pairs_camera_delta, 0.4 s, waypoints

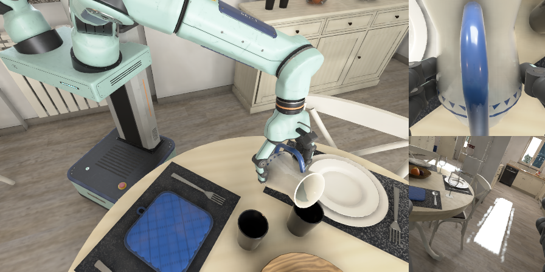R -742 -178 546, 62 61 -50, -74 23 -63, 152, tips 0 -92 177, 15 90 178, -15 90 178. L 206 85 607, 9 83 55, -91 30 -29, 93, tips 0 60 176, 15 -52 178, -15 -57 178. Camera 620, 0 -70 -71

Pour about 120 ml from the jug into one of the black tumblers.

R: position x=+0 y=+0 z=+0 | L: position x=+0 y=-7 z=-6 rotation rx=+4.8 ry=-1.5 rz=+1.3 grip=-15 thumb thumb_x=+0 thumb_y=-27 thumb_z=-3 index index_x=+0 index_y=+23 index_z=-3 middle middle_x=+0 middle_y=+23 middle_z=-2
